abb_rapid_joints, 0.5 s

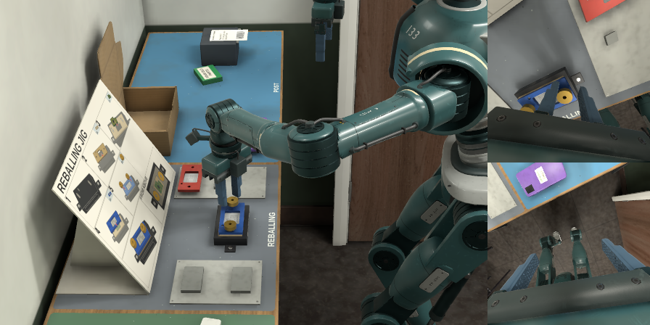R joints 107 40 -82 123 -69 98 -95, 332 -118 1105, 0 0 -100, 0 -100 0, 110. L joints 89 49 -102 94 -91 77 -164, 487 254 903, -1 0 -100, -49 -87 0, 34. Torso joints 413. Base. Camera 105 1565 1929, 21 -80 -57, -97 -23 -4
T_ROB_R: MoveAbsJ [106.9,39.7,-82.4,122.7,-68.9,98.1,-94.6], vmax, fine, tool0;
T_ROB_R: g_MoveTo 110.0;
T_ROB_L: MoveAbsJ [88.7,48.6,-102.1,93.9,-91.4,77.2,-164.1], vmax, fine, tool0;
T_ROB_L: g_MoveTo 34.2;
Set_torso [413.1];
Set_base [0.0,0.0,0.0];

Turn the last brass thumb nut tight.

T_ROB_R: MoveAbsJ [106.5,39.6,-81.8,122.7,-69.0,98.5,-94.3], vmax, fine, tool0;
T_ROB_L: MoveAbsJ [89.4,46.9,-103.0,97.6,-91.8,76.7,-158.7], vmax, fine, tool0;
T_ROB_L: g_MoveTo 33.3;
Set_torso [412.3];
Set_base [0.2,0.0,0.0];
